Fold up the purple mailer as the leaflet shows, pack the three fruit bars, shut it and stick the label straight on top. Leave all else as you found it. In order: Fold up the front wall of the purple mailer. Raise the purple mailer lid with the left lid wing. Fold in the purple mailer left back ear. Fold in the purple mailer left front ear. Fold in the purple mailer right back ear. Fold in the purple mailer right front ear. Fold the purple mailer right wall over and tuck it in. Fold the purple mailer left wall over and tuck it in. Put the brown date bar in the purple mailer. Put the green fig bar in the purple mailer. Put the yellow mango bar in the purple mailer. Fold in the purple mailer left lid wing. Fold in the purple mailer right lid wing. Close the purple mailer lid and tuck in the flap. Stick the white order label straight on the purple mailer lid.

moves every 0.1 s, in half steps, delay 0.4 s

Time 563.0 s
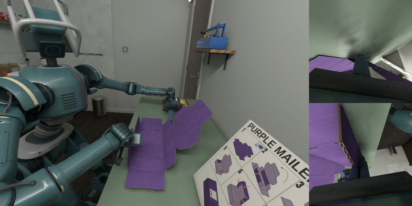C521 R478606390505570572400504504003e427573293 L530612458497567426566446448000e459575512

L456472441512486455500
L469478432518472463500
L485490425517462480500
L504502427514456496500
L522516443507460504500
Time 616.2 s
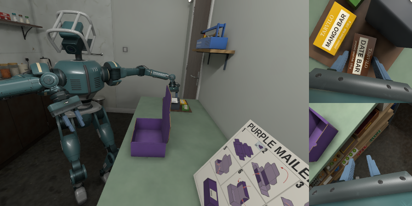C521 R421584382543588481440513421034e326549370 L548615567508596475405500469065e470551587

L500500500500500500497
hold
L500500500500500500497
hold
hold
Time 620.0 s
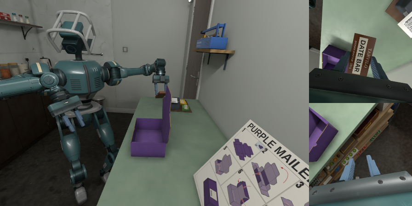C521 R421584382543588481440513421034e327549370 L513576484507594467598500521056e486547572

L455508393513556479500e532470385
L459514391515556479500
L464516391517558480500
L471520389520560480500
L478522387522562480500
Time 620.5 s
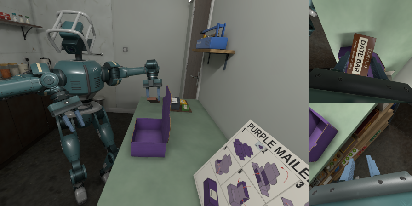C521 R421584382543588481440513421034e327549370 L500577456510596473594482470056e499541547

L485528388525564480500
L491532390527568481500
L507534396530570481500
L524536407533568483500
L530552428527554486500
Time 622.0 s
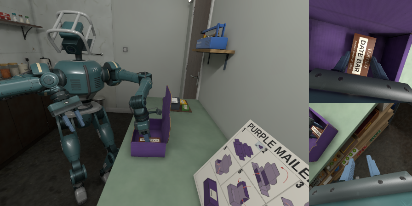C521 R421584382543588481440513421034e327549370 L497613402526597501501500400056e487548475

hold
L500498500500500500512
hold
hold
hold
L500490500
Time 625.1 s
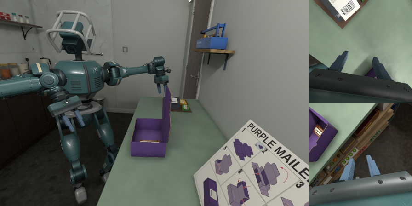C521 R421584382543588481440513421034e326549370 L520574487519598502553492416068e496540555

L584534571495460509500
L586536568495460509500
L587536564496462507500e509494484
L588538560496462507500e516488469
L587536555496462507500
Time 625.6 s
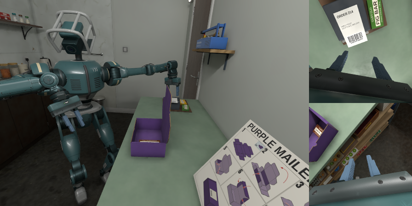C521 R421584382543588481440513421034e326549370 L540582508510599503580493440068e491545565

L580534547498466506500
L573530538499472504500
L547520522499482502500
hold
hold
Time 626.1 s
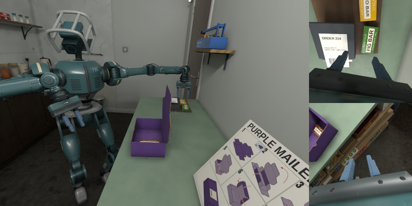C521 R421584382543588481440513421034e326549370 L562592524502600501596499471068e494544559

hold
L501500498
hold
L500512503
L501536511500502500500
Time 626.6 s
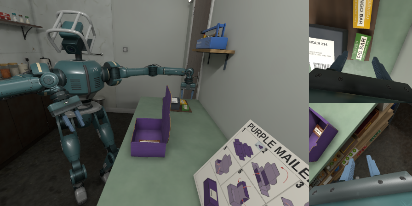C521 R421584382543588481440513421034e326549370 L570595528500600500598500482068e498544550

L503556515
L502564510
L500558503
L500548500
L500538500
L500532500
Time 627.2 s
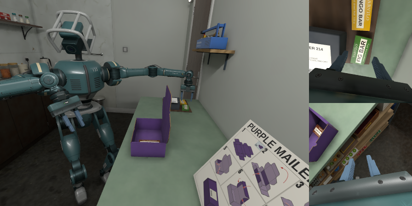C521 R421584382543588481440513421034e327549370 L570602530500600500598500481068e498546550

L500522500
L500510500
hold
hold
L500500500500500500497
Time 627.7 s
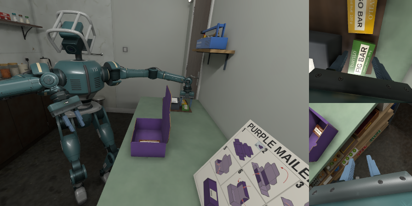C521 R421584382543588481440513421034e326549370 L570614531500600500598500481068e498549550

hold
L500500500500500500497
hold
L500500500500500500497
hold
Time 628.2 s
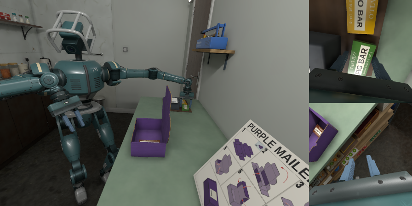C521 R421584382543588481440513421034e326549370 L570615531500600500598500481065e498550550

L500500500500500500497
hold
L500500500500500500497
hold
hold
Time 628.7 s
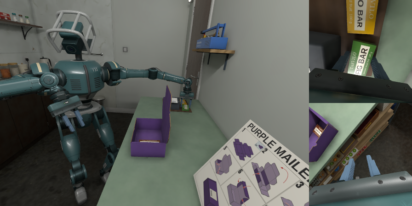C521 R421584382543588481440513421034e326549370 L570615531500600500598500481057e498550550

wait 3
L500478500
L501454496498502499500
L501430474493514496500
L502416449485526493500
L499412431479534490500
L491416421479540487500
L472420419480540486500
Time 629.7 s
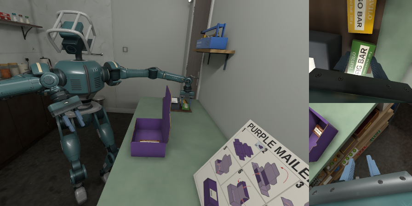C521 R421584382543588481440513421034e327549370 L570611530500600500598500481056e498548550

L453422423482538487500
L436428430485538487500
L426436432488536487500
L417444434492534488500
L410452436493532489500
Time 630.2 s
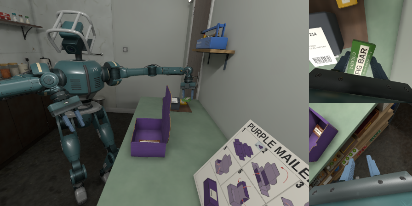C521 R421584382543588481440513421034e327549370 L568590513507598483587486453056e497544554

L404462440495530490500
L402468440498528490500
L400476438499526492500e495492503
L397480436502526491500e502486494
L397486436502526491500
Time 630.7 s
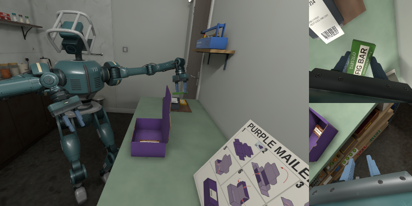C521 R421584382543588481440513421034e327549370 L549573495511595471566471431056e492544562

L398494434504526493500
L404502431507524495500
L406510425508524497500
L413520420511524496500
L421528417514524499500e528470411
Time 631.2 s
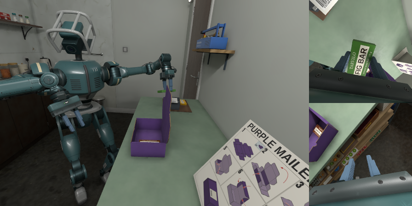C521 R421584382543588481440513421034e327549370 L523567479512594468544466417056e492542563

L440538410518524500500e527470391
L461548404518522500500e522480379
L479558398520520501500e514490373
L493562400522518505500e504500369
L515558400520516507500e494508369
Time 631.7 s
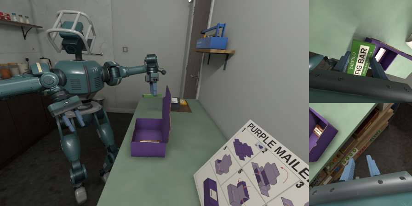C521 R421584382543588481440513421034e327549370 L499570459510596474523472407056e499537546

L534556405520514507500e484516376
L537566426516510506500e482526401
L530580452510506503500e486536433
L519588477e495538469
L511588493
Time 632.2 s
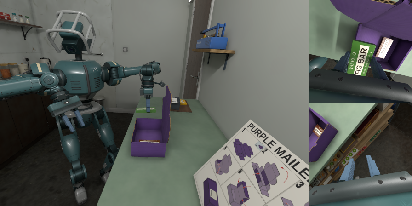C521 R421584382543588481440513421034e327549370 L495585433503600491506491401056e501534513

L504576501
L502562501500500500500
L502542501
L500528500
L502514501
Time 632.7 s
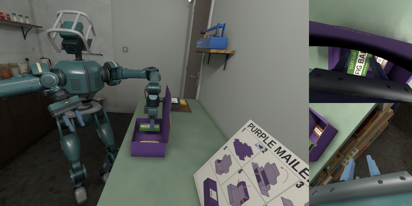C521 R421584382543588481440513421034e327549370 L500605422500600500501500400056e498543496

hold
hold
hold
L500500500500500500512
hold
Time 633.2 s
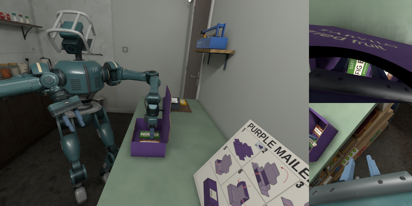C521 R421584382543588481440513421034e326549370 L500616422500600500501500400056e498548496

hold
hold
L500498500
L500482500
L500458500
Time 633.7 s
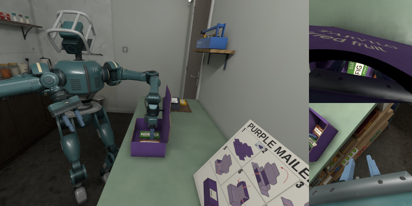C521 R421584382543588481440513421034e326549370 L501616422500600500501500400068e498548496

L500430500
L497410503498500499500
L496402520498502490500
L492406540497502482500
L490418567493504471500
L493432586490504463500
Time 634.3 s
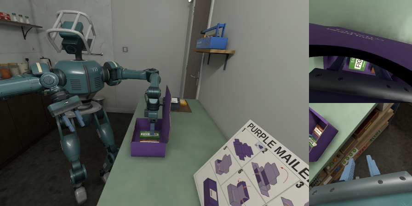C521 R421584382543588481440513421034e326549370 L501606422500600500501500400068e498544497

L501440595490500463500
L509442597490498465500
L519446598490496468500e496484604
L527452601489492472500
L535462604490490478500
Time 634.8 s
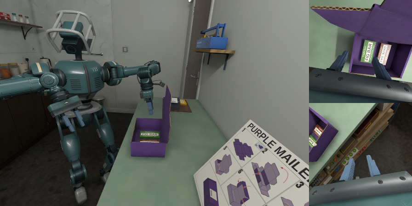C521 R421584382543588481440513421034e326549370 L499584437523597493497493400068e501533512

L543470600490488481500
L549478600487484484500
L553482598488482487500
L559490597488480492500
L562498597488478498500
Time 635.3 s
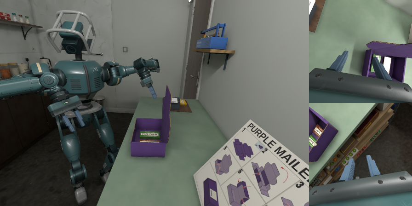C521 R421584382543588481440513421034e326549370 L505571463548587486500484401068e499531540

L564508594487474502500
L566510593487474502500
L567514591489472504500
L567518591489468507500e460536537
L567522588489466509500
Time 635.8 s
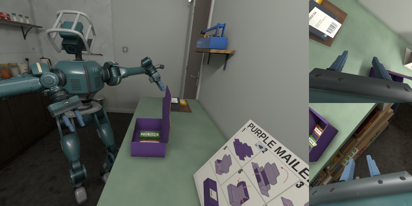C521 R421584382543588481440513421034e326549370 L520568489557581486516472405068e490544567

L566528585490466512500
L566534585490462515500
L566538585491460516500
L564540586494458519500
L562544584495456522500
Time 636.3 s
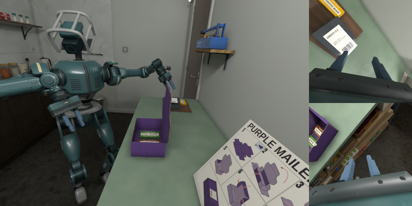C521 R421584382543588481440513421034e326549370 L537573513555583493543465417068e478554579

L562548582496452523500
L559552582499448526500
L555556581504444527500
L550558577506444526500
L541552566509450523500
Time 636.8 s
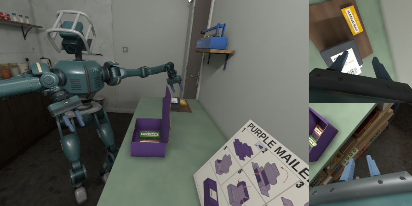C521 R421584382543588481440513421034e326549370 L554583535540592505576470442068e477553581

L533544554509458521500
L528540547510462519500
L520528532508472512500e537488432
Le517488467
hold
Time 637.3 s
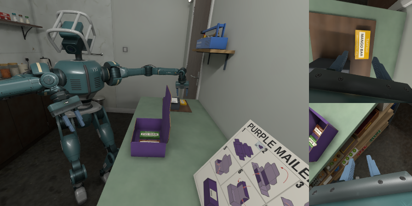C521 R421584382543588481440513421034e326549370 L567597555511597521598492484068e488547569

hold
L500528497500502500500
L500550494
L500552497
L500540497
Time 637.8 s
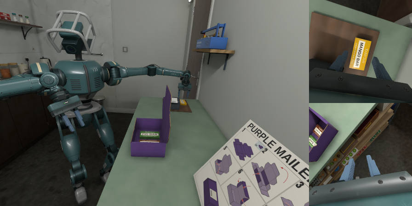C521 R421584382543588481440513421034e327549370 L570602561500597526600500499068e495544557

L500530500
L500524500
L500514500
hold
L500500500
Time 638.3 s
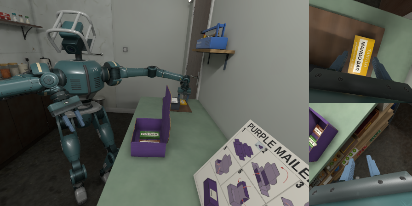C521 R421584382543588481440513421034e326549370 L569612560500597526600500499068e496547556

hold
L500500500500500500497
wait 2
L500500500500500500497
hold
L500500500500500500497
